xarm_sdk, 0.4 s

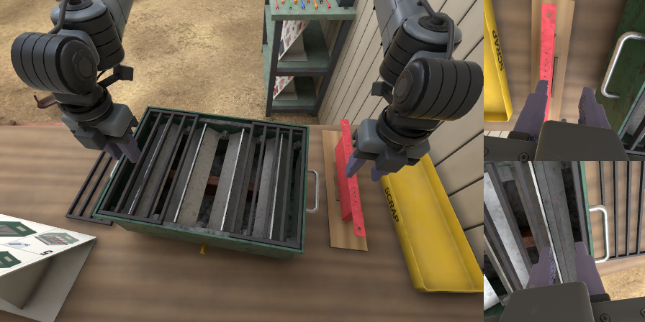R 315 -238 231, 0 -1 -100, -9 -100 1, 26. L 308 235 218, 0 0 -100, -8 -100 0, 38. Base. Camera 558 24 640, -51 -6 -86, -9 100 -1
right.set_servo_cartesian([314.8, -238.0, 231.2, 179.6, -0.1, -4.9])
right.set_gripper_position(233)
left.set_servo_cartesian([308.2, 235.4, 218.0, -179.9, 0.2, -4.8])
left.set_gripper_position(345)
base.move(0.0, 0.0, 0.0)

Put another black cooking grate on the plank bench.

right.set_servo_cartesian([329.7, -136.4, 230.7, 180.0, -0.1, -4.9])
left.set_servo_cartesian([308.3, 235.5, 218.1, -180.0, 0.2, -4.9])
